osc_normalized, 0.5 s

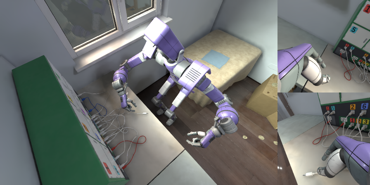R 461 -12 84, -42 59 -68, 86 51 -9, 12, tips 15 28 124, 15 66 126, 7 44 75, -10 40 66. L 359 402 163, 42 -73 -54, -86 -50 0, 12, tips 15 -27 124, 15 -66 126, 7 -43 74, -10 -40 66. Base. Camera 674 400 1006, -30 -45 -84, -76 64 -7

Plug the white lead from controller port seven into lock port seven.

[-0.056, 0.132, -0.123, 0.149, -0.040, 0.475, 0.75, 0.000, 0.000, 0.000, 0.000, 0.000, 0.000, 0.000, 0.000, 0.000, 0.000, 0.000, 0.000, 0.000, 0.000, 0.000, 0.000, 0.000, 0.000, 0.74, 0.000, 0.000, 0.000, 0.000, 0.000, 0.000, 0.000, 0.000, 0.000, 0.000, 0.000, 0.000, 0.000, 0.000, 0.000]
